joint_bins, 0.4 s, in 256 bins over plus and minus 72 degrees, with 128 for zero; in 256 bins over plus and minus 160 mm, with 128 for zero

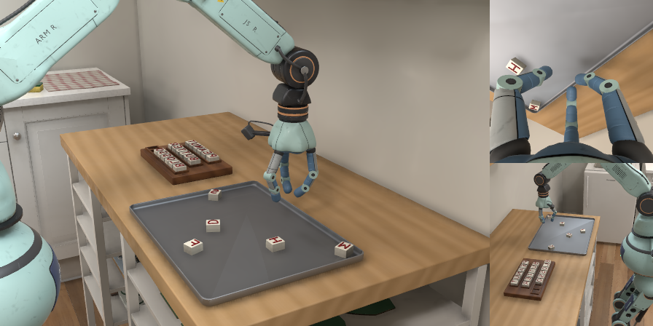R joints 8 39 86 2 50 -27, 556 -81 957, -1 1 -100, 95 30 0, 32, tips 0 -42 146, 13 8 147, -13 8 147. Torso joints 310. Base. Camera 1 -952 1377, 43 84 -33, 89 -46 -1

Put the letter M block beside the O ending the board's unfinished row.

145 141 105 130 138 103 57 128 128 128 128 128 128 128 128 128 128 128 128 128
